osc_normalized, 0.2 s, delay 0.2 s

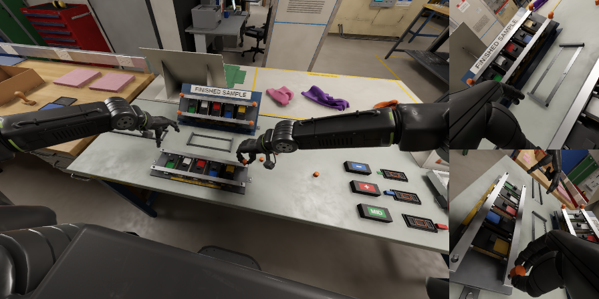R 455 13 946, 0 -1 -100, 32 95 -1, 11, tips 13 28 104, 20 51 105, 6 51 105, -9 35 47, -18 35 43. L 474 327 982, 0 0 -100, -94 34 0, 81, tips 13 11 103, 20 -89 104, 5 -90 105, -8 -34 55, -18 -33 50. Base. Camera 127 18 1424, 60 14 -79, 22 -97 0

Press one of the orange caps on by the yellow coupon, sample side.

[0.000, -0.004, -0.006, 0.000, 0.000, 0.000, 1.00, 0.000, 0.000, 0.000, 0.000, 0.000, 0.000, 0.000, 0.000, 0.000, 0.000, 0.000, 0.000, 0.000, 0.000, 0.000, 0.000, 0.000, 0.000, 0.000, 0.000, 0.000, -1.00, 0.000, 0.000, 0.000, 0.000, 0.000, 0.000, 0.000, 0.000, 0.000, 0.000, 0.000, 0.000, 0.000, 0.000, 0.000, 0.000, 0.000, 0.000]
